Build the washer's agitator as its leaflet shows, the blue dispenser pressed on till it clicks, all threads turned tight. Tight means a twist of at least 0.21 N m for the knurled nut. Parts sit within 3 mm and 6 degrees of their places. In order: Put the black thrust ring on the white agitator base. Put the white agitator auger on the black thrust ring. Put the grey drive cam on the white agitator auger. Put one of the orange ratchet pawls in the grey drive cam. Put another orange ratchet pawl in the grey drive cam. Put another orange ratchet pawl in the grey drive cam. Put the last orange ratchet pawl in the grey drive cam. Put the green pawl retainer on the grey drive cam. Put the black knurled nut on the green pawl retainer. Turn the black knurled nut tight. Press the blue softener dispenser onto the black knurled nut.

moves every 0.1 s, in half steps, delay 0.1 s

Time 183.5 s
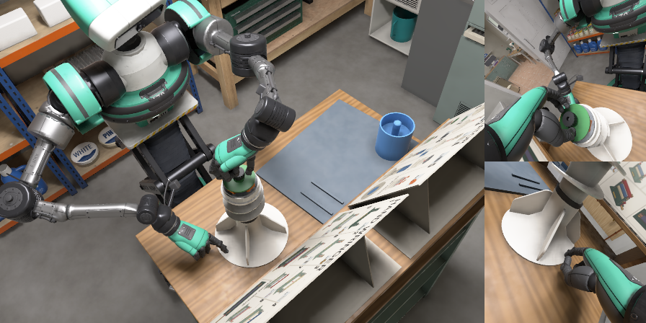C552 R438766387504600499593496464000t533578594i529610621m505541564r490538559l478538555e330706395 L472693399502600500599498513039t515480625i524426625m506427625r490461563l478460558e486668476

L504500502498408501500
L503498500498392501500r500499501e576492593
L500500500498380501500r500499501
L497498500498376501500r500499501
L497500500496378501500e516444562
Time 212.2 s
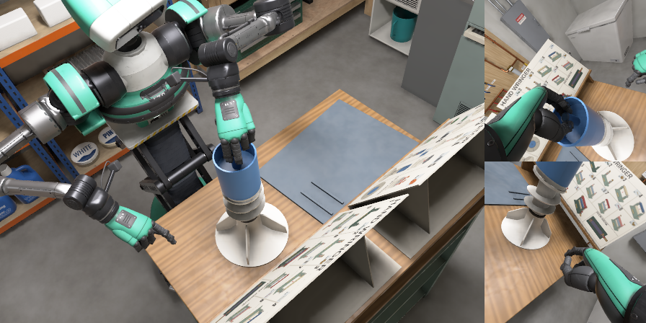C552 R411729377500600500594500465000t533578594i529610621m505541564r490538559l478538555e306686406 L472677400502600499483502599012t515467624i525441625m506439625r490458556l478458551e500657498

L498510501
L498510501
L500510500
L500512500
L501514502i496516494m500514494r500499499
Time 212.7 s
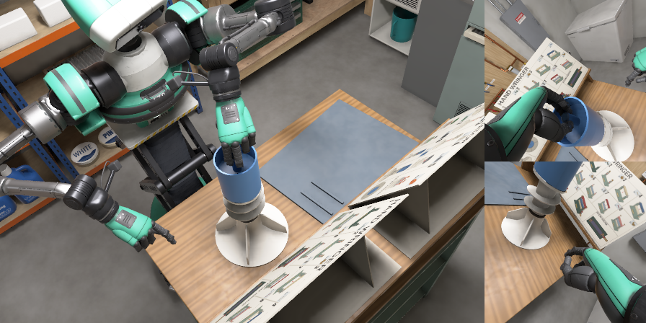C552 R411728377500600500594500465000t533578594i529610621m505541564r490538559l478538555e306686406 L472679400502600498483502599012t515467624i525441625m506439625r490458556l478458551e500658499

L501518502
L500524500
L500528500
L503532500
L504536499
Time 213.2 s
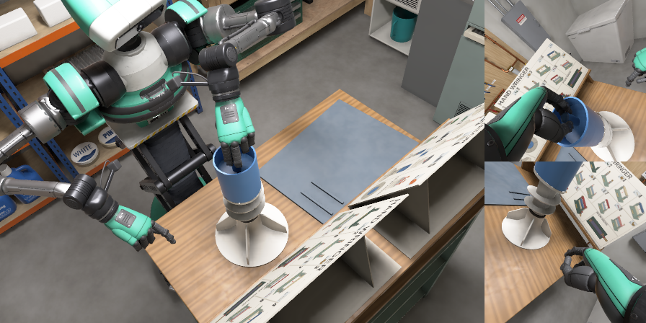C552 R411728377500600500594500465000t533578594i529610621m505541564r490538559l478538555e306686406 L471680400503600497483504599012t515467623i524441625m506439625r490457556l478458551e501659499

L503536500
hold
hold
L502520499
L502506499t502480493i498511496m499510496
L502504499t501493498i499504499m500504499
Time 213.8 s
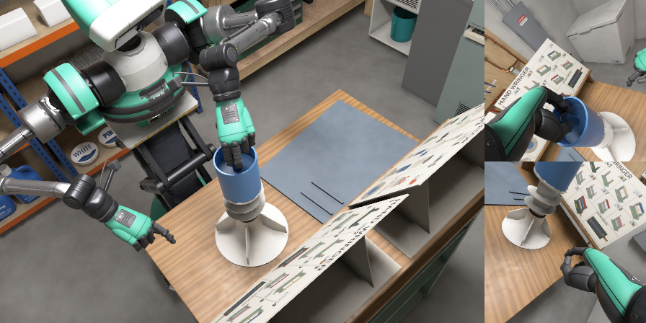C552 R411729377500600500594500465000t533578594i529610621m505541564r490538559l478538555e306686406 L471680400503600497483503599012t515467623i524441625m506439625r490457556l478458551e500659499

L501504502t500501500i500499500m500499500
L501504502
Lt500501500i500498500m500498500
Lt500502500i500498500m500498500
Lt500505500i499493500m500495500r500501501l500501501
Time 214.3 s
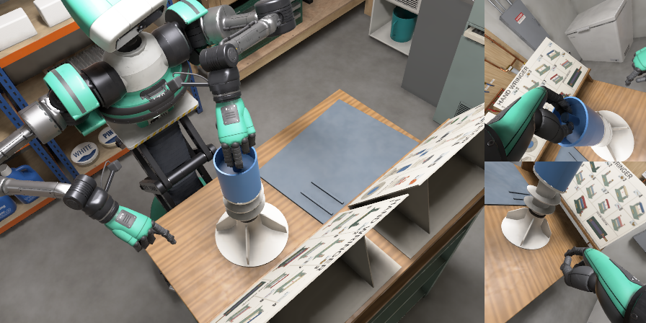C552 R411729377500600500594500465000t533578594i529610621m505541564r490538559l478538555e306686406 L472680400502600498483502599018t515470624i524439626m506436625r490457556l478458551e500659498

Lt500506500i499492499m500494500r500501502l501503503
Lt500503501i500494500m500497500r500502506l500501504
L500494500i500498500r500501504l501502504
L501466502r500503504l501501505
L505438506i500501500r500502504
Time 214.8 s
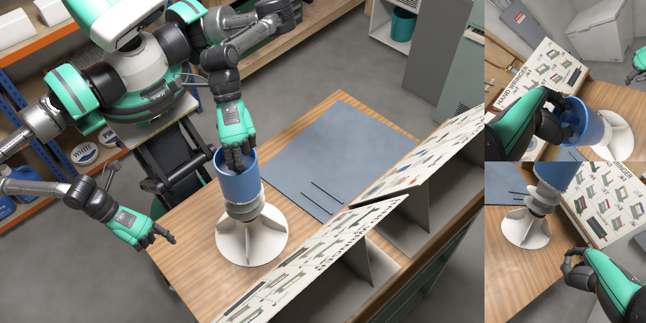C552 R411729377500600500594500465000t533578594i529610621m505541564r490538559l478538555e306686406 L472680400502600499483502599029t515475624i524431626m506432625r490459561l478461555e500658498

L519438523e498474520
L538458544l500500502
L557474562r500499501
L569484571r500499501
L570488572r500499501
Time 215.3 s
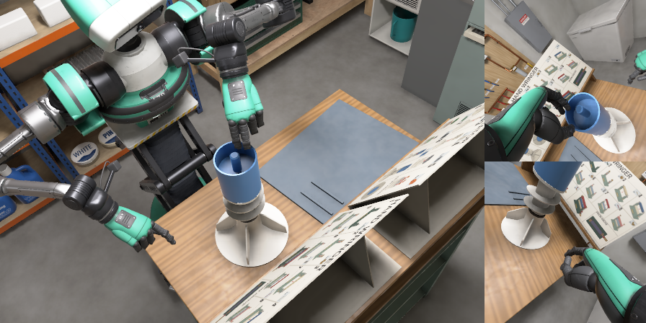C552 R411729377500600500594500465000t533578594i529610621m505541564r490538559l478538555e306686406 L480668409503600498483502599028t515474625i524432626m506432625r490461565l479461559e503656508

L568490573
L566488573r500500501e522514572
L562490568
L542492546
hold
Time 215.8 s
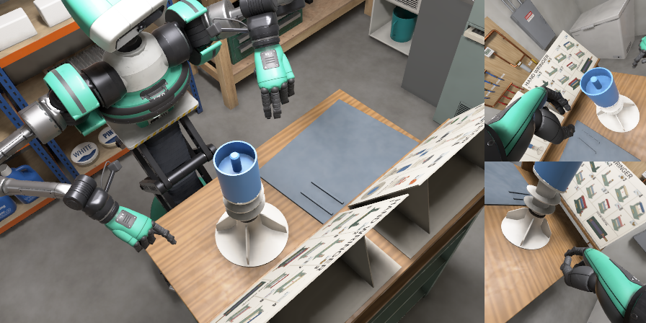C552 R411729377500600500594500465000t533578594i529610621m505541564r490538559l478538555e306686406 L496666427502600498483502599028t515474625i524432626m506432625r490460566l479461560e509660524

hold
hold
hold
hold
L501500502
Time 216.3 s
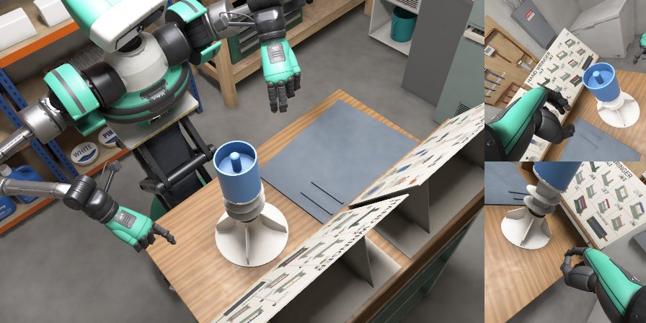C552 R411729376500600500594500465000t533578594i529610621m505541564r490538559l478538555e306686406 L497666428502600499483502599028t515474625i524432626m506432625r490460566l479461560e509660524

L501500502
hold
hold
hold
hold
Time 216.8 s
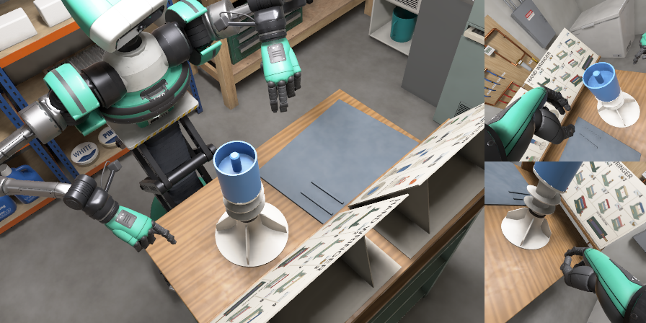C552 R411729377500600500594500465000t533578594i529610621m505541564r490538559l478538555e306686406 L497666428502600499483502599028t515474625i524432626m506432625r490460566l479461560e509660524

hold
hold
hold
hold
hold
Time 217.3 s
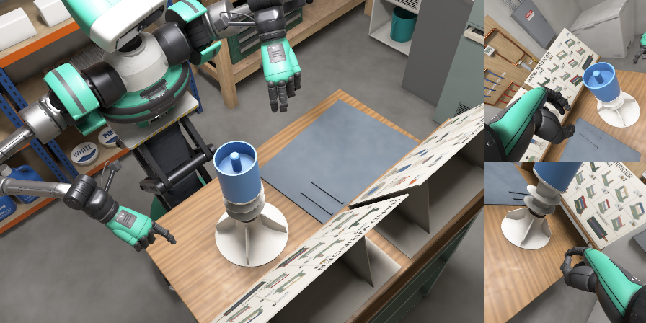C552 R411729377500600500594500465000t533578594i529610621m505541564r490538559l478538555e306686406 L497666428502600499483502599028t515474625i524432626m506432625r490460566l479461560e509660524

done
